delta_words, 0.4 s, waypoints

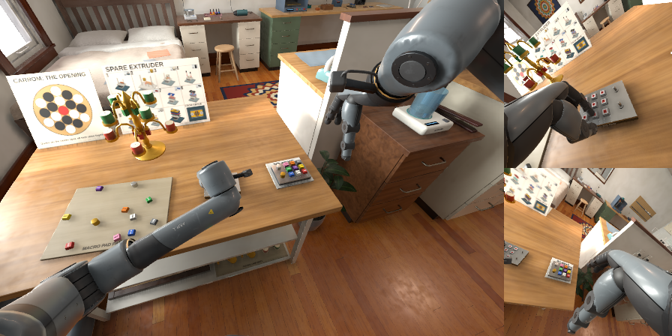R 183 262 352, 0 100 0, 7 0 100, 96, tips 17 -13 122, 29 106 123, 6 107 125, -18 107 121. L -124 562 443, 0 100 6, 50 6 -86, 5, tips 17 -31 123, 25 -60 124, 6 -44 75, -13 -40 67. Camera 1405, 0 72 70, 100 0 0

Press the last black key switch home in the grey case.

R down 1 away 3 tipaway 0 L left 1 up 14 near 1 tipnear 1 open 6t500502501i501492501m500500500r500500500
